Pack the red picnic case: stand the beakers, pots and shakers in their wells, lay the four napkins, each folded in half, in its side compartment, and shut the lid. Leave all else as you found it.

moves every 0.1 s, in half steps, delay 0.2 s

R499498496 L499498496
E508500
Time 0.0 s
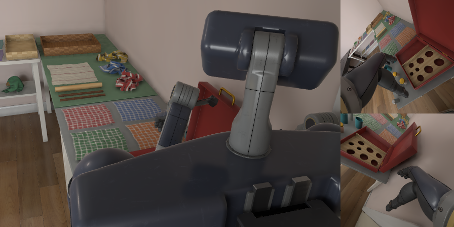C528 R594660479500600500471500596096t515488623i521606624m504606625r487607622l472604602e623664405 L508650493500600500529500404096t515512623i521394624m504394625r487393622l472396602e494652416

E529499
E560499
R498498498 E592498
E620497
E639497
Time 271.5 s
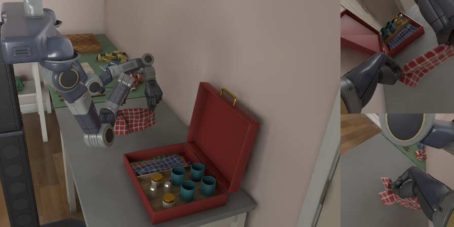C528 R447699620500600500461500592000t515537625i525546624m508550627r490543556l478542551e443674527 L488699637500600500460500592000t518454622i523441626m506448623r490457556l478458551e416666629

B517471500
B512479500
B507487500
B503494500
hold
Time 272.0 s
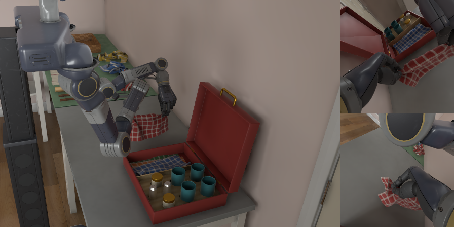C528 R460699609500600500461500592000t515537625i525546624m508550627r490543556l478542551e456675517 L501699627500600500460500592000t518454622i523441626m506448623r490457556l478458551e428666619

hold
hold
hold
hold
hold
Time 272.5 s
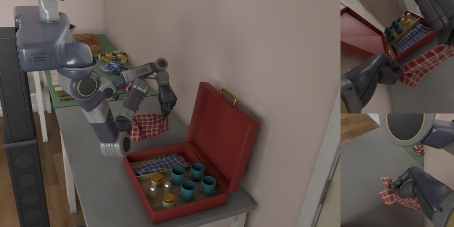C528 R460699609500600500461500592000t515537625i525546624m508550627r490543556l478542551e457675516 L501698627500600500460500592000t518454622i523441626m506448623r490457556l478458551e430666618

hold
hold
hold
hold
hold
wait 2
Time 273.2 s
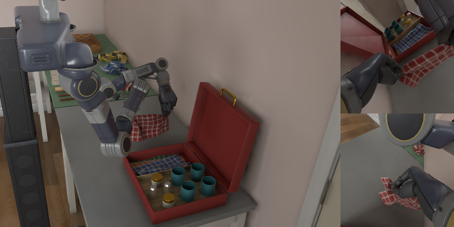C528 R460699609500600500461500592000t515537625i525546624m508550627r490543556l478542551e457674516 L501698627500600500460500592000t518454622i523441626m506448623r490457556l478458551e430666618

hold
R502500490 L502500490
R505502478 L505502478
R508502471 L508502471
R510502467 L510502467
R510504465 L509504463
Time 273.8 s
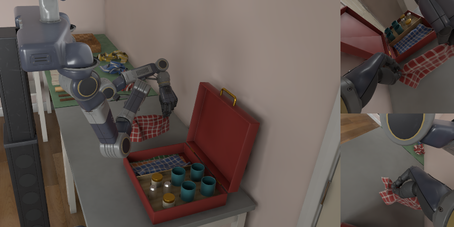C528 R461699607500600500461500592000t515537625i525546624m508550627r490543556l478542551e456675515 L502699625500600500460500592000t518454622i523441626m506448623r490457556l478458551e430666617

R510504465 L509504465
R510504465 L510504465
R510504465 L510504465
R510504465 L510504465
R510504465 L510502467
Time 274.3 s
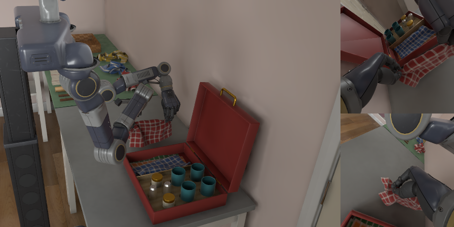C528 R464700597500600500461500592000t515537625i525546624m508550627r490543556l478542551e451678508 L506700615500600500460500592000t518454622i523441626m506448623r490457556l478458551e430667613

R510502465 L509504465
R510504465 L509504465
R510506467 L510504465
R510506467 L512506468
R510508467 L510508467
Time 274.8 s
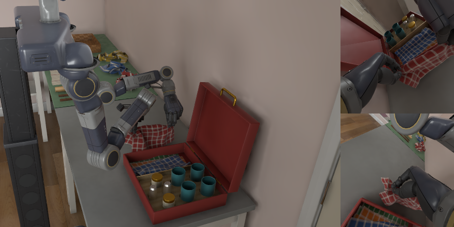C528 R468702589500600500461500592000t515537625i525546624m508550627r490543556l478542551e447679504 L508702606500600500461500592000t518454622i523441626m506448623r490457556l478458551e431668610

R512508468 L509510469
R511512470 L509512469
R511512470 L511512470
R511514470 L511512470
R511514470 L511512470
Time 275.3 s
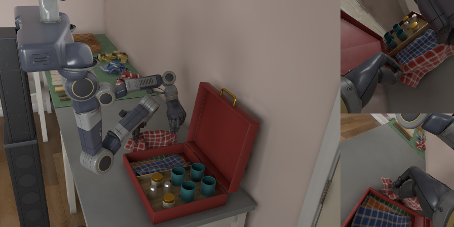C528 R471704580500600500461500592000t515537625i525546624m508550627r490543556l478542551e442680500 L512704598500600500460500592000t518454622i523441626m506448623r490457556l478458551e432668608

R511514470 L513512471
R511512470 L511512470
R511512470 L511512470
R512512468 L512512468
R512512468 L512510468
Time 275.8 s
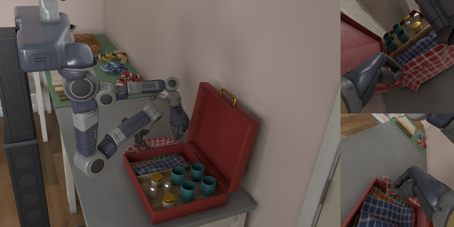C528 R474708572500600500461500592000t515537625i525546624m508550627r490543556l478542551e437681498 L516708589500600500461500592000t518454622i523441626m506448623r490457556l478458551e434667605

R511510470 L511510470
R511510470 L511510470
R511512470 L512510468
R511512470 L511510470
R511510470 L511512470
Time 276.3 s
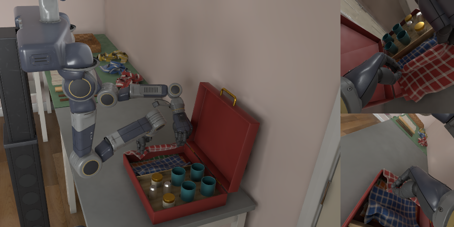C528 R478712563500600500461500592000t515537625i525546624m508550627r490543556l478542551e433681497 L519712581500600500461500592000t518454622i523441626m506448623r490457556l478458551e436665602

R511512470 L511512470
R511512470 L511512470
R511512470 L510512472
R511514470 L510512472
R508518475 L508516475
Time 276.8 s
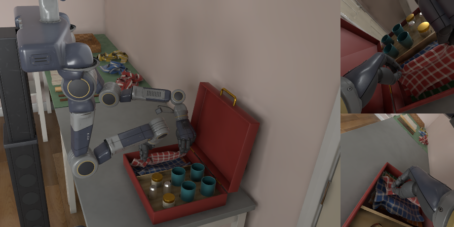C528 R482715555500600500461500592000t515537625i525546624m508550627r490543556l478542551e430681497 L523716572500600500460500592000t518454622i523441626m506448623r490457556l478458551e440663599

R506522481 L504522480
R503524488 L503522488
R500522496 L500522496
R499514497 L498514499
R498504499
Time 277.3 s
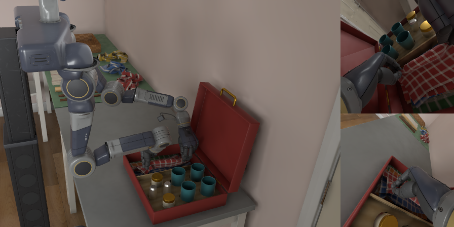C528 R484721548500600500461500592000t515537625i525546624m508550627r490543556l478542551e429681497 L526721566500600500461500592000t518454622i523441626m506448623r490457556l478458551e443660596

hold
hold
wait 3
R498498504
hold
L497498501
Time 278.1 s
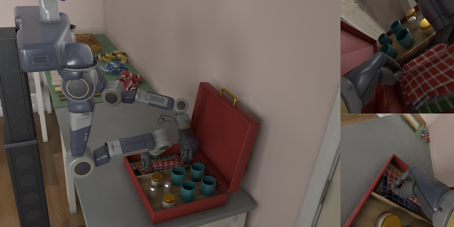C528 R484723548500600500461500592000t515537625i525546624m508550627r490543556l478542551e429681497 L526723566500600500460500592000t518454622i523441626m506448623r490457556l478458551e443660596

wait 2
Rt503530487i495491496m497485491r500500501 Lt500483492i498515494m499507496r500500501
Rt502516493i498501499m498496495r500499502l501498502 Lt499495498i499507497m500500499r500501502l501501503
Rt501499498i500512502m499509498r500498505l500499504 Lt497510502i500499499m500492501r500502505l501503505
Rt501492500i499515501m500512499r500498508l500499505 Lt497515503i500496500m501489502r500502508l500502504
Rt501490501i499515500m500512500l500499504 Lt497517503i500494500m500490502r500501507l500501503
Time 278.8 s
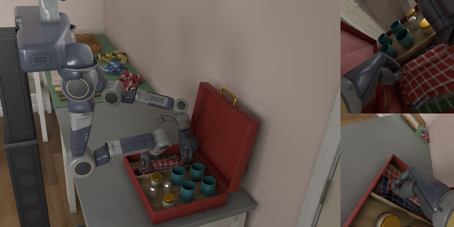C528 R484723548500600500461500592000t514539624i524549625m506552626r490542557l479540552e429681497 L526723566500600500460500592000t518454622i524441626m506447623r490458558l479459553e443660596

Ri499508500m500506501r500499505l500500502 Lt499509501i500496500m500495501
Rt500498500i500502500r500500502l500500502 Lt500503500m500499500r500500502l501500502
Lt500499500m500501500
Lt500499500l500500502
Rl501500501 Ll500500502
hold
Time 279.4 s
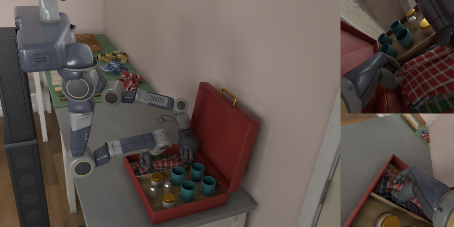C528 R484723548500600500461500592018t515531624i524563626m506564626r490541566l478540558e429681497 L526723566500600500460500592018t515470625i523437625m506437625r490460566l479461558e443660596

hold
R497492501l500499501 L496490500
R497484501 L496482500
R497478501 L497476503
R497474501 L497472503
R496470505 L495468507
R495468507 L492466509
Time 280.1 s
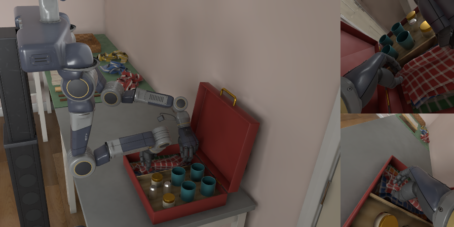C528 R484720549500600500461500592018t515530624i524563626m506564626r490541566l479539560e429681497 L525720566500600500460500592018t515470625i523437625m506437625r490460566l479461560e442661596

R493472512 L487472516
R490476518 L482478521
R489480526 L480482526
R489482530 L478484530
R487484529 L476486531
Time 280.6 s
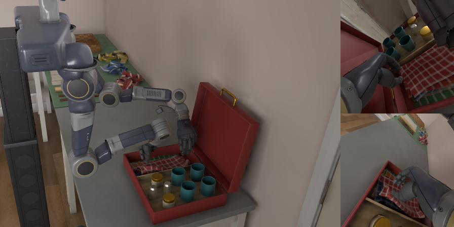C528 R483712551500600500461500592018t515530624i524563626m506564626r490541566l478539560e431681497 L523712569500600500460500592018t515470625i523437625m506437625r490460566l479461560e439663598

R487484529 L476486531
R488486528 L476486531
R491488522 L477488527
R493494512 L487492516
R497498503 L496496505
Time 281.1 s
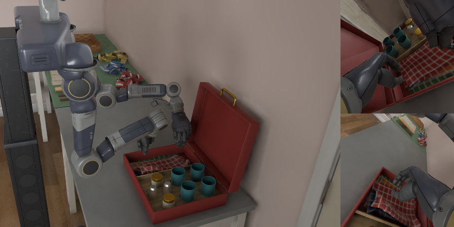C528 R480708559500600500461500592018t515530624i524563626m506564626r490541566l478539560e434681497 L517708578500600500460500592018t515470625i523437625m506437625r490460566l479461560e434667601

hold
hold
hold
hold
R499504491 L501502492
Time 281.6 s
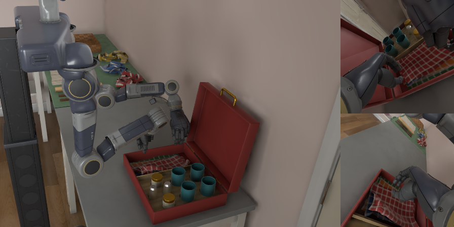C528 R480707561500600500461500592018t515530624i524563626m506564626r490541566l478539560e435681497 L516707580500600500460500592018t515470625i523437625m506437625r490460566l479461560e433668602

R503510482 L508508482
R507514475 L514512473
R506516472 L519514467
R506518472 L519514465
R506518472 L517514466
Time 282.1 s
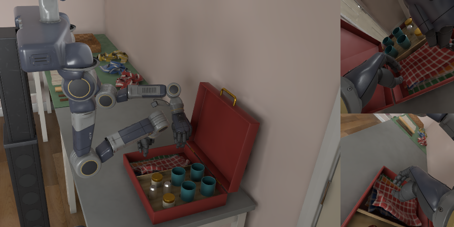C528 R481710556500600500461500592018t515530624i524563626m506564626r490541566l478539560e432681497 L519710575500600500461500592018t515470625i523437625m506437625r490460566l479461560e436666600

R506522476 L515518470
R504526480 L514520473
R502530486 L509526480
R499532493 L506532487
R499532497 L503536493
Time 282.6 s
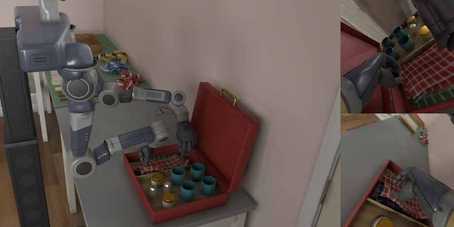C528 R483716550500600500461500592018t515530624i524563626m506564626r490541566l478539560e430681497 L523715567500600500461500592018t515470625i523437625m506437625r490460566l479461560e440663597

R500532500 L499538497
R498530499 L498534499
R498524499 L498526499
R498518499 L498520499
R498514499 L498514499
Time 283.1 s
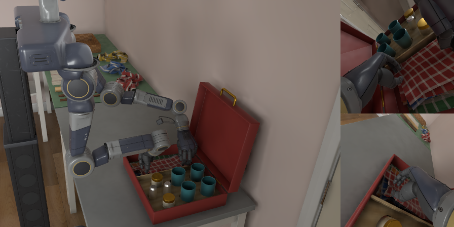C528 R483725549500600500461500592018t515530624i524563626m506564626r490541566l478539560e428681497 L524725566500600500460500592018t515470625i523437625m506437625r490460566l479461560e442661596

R498508499 L497506501
L496504500
Lm500499500
hold
Lm500498500
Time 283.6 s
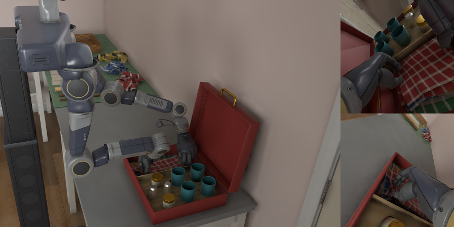C528 R483728549500600500461500592018t515530624i524563626m506564626r490541566l478539560e428681497 L524728566500600500460500592017t515470624i523437625m506438625r490460566l479461560e442661596

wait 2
Lm501499501
hold
R498494499 L498492499
R498486499 L498482499
R497480501 L497474501
R497478501 L497466503m499500499
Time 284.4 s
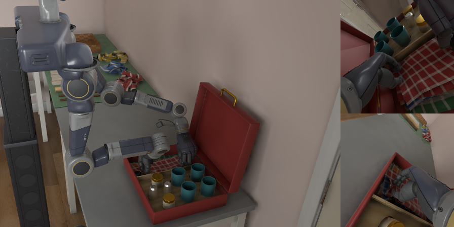C528 R483728549500600500461500592018t515530624i524563626m506564626r490541566l478539560e428681497 L524728566500600500460500592018t515470624i523437625m507436626r490460566l479461560e442661596

R497476501 L497460501
R497472501 L497458501
R497468501 L495460507
R497466501 L490464513
R497468503 L485470520
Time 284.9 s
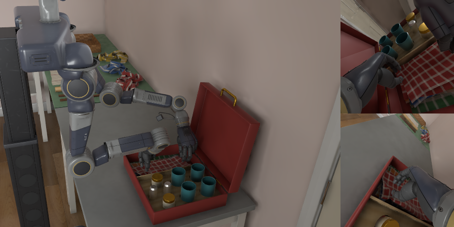C528 R483721549500600500461500592018t515530624i524563626m506564626r490541566l478539560e428681497 L524717566500600500460500592018t515470624i523437625m506436625r490460566l479461560e440662597

R495470507 L480476526
R493470512 L478480532
R489472515 L477480534
R488474517 L478480532
R489474519 L478480532
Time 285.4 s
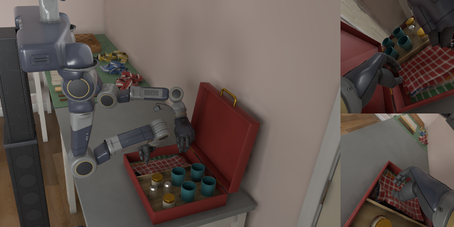C528 R482712551500600500461500592018t515530624i524563626m506564626r490541566l478539560e430681497 L520710573500600500460500592018t515470624i523437625m506436625r490460566l479461560e436666600

R489474519 L478480532
R488474519 L478482532
R490482513 L484486522
L492494509
hold
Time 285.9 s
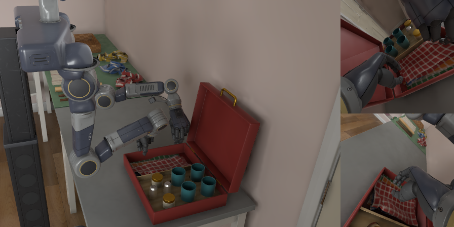C528 R480706556500600500461500592018t515530624i524563626m506564626r490541566l478539560e432681497 L515705581500600500460500592018t515470624i523437625m506436625r490460566l479461560e432668602

hold
hold
hold
B498500500
B488500500
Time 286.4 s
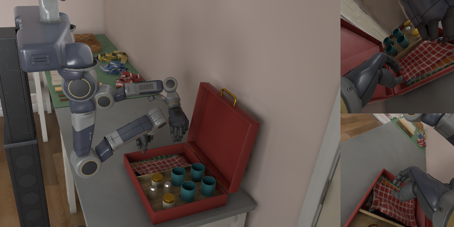C528 R480705557500600500461500592018t515530624i524563626m506564626r490541566l478539560e433681497 L514705582500600500460500592018t515470624i523437625m506436625r490460566l479461560e432668603

L496498498 B472501500
B459501500
B454501500
B458501500
B471500500
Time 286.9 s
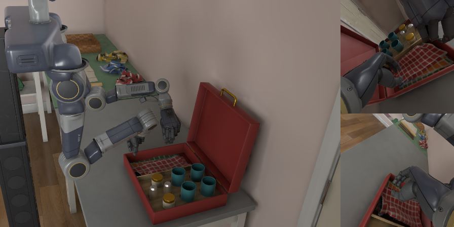C528 R467705552500600500461500592018t515530624i524563626m506564626r490541566l478539560e422681493 L501705577500600500461500592018t515470624i523437625m506436625r490460566l479461560e422669599

B488500500
hold
hold
R501500503
hold
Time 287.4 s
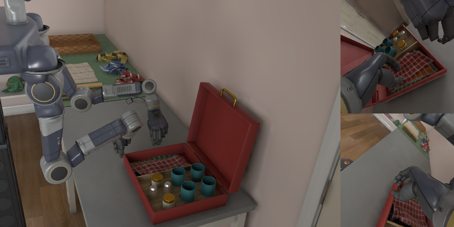C528 R458705548500600500461500592018t515530624i524563626m506564626r490541566l478539560e411681488 L492705573500600500460500592018t515470624i523437625m506436625r490460566l479461560e410668594

hold
hold
hold
hold
hold
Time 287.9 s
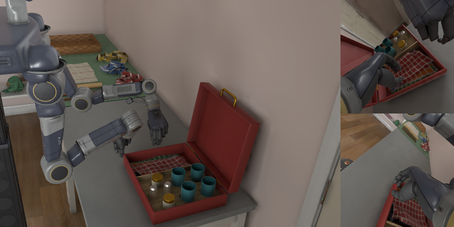C528 R457705548500600500461500592018t515530624i524563626m506564626r490541566l478539560e411681488 L491705573500600500461500592018t515470624i523437625m506436625r490460566l479461560e410668594

R503484497502506501500t500496500i500504500m500503500 L493496506
R511468496503514499500t500492500i500508500m500508500 L487492510
R518456494504520500500 L487492514
R522448494506522501500t500495500 L489494515
R528440495506526501500 L488494517
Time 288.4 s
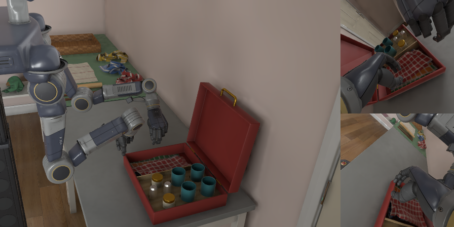C528 R460700547500600501467499595029t515525625i524569626m506569626r490541566l478539560e412681489 L490704575500600500460500592018t515470624i523437625m506436625r490460566l479461560e409669594

R529436493506530501500 L488492519
R530432491506530501500 L486490522
R530432491506530501500 L483490523
R531434494506530501500 L484490522
R535436495506530501500 L483490523
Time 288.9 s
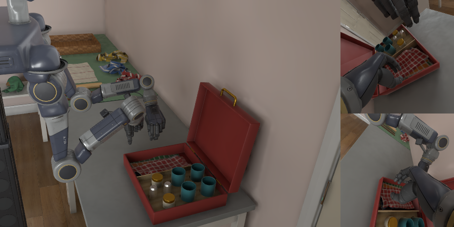C528 R468683546501600508494492599034t515522624i524571626m506572626r490541566l478539560e418681490 L488702580500600500460500592018t515470624i523437625m506436625r490460566l479461560e408670596

R540436498506530501500 L483490525
R544436499506530501500 L479490528
R548438501505530498500 L479490528
R551440502503530497500 L479490528
R555442504503530499500 L481490529
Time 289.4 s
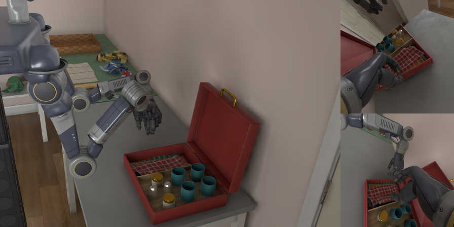C528 R480665545503599513523486596034t515522624i524571626m506572626r490541566l478539560e431678492 L483700588500600500460500592018t515470624i523437625m506436625r490460566l479461560e405671598

R559442506503530499500 L481492529
R562442507503528497500 L478492530
R562442507502528496500 L478492530
R562442507501530498500 L479494528
R563444510503530497500 L479494528
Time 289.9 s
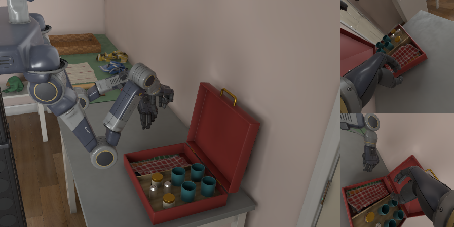C528 R499647547509599514551483584034t515522624i524571626m506572626r490541566l478539560e452668498 L477697597500600500460500592018t515470624i523437625m506436625r490460566l479461560e402672600

R563444510503530497500 L477494527
R564446508502530496500 L477494527
R565450510502530496500 L478496530
R566456513503528497500 L479496528
R570462515503526499500 L481496524
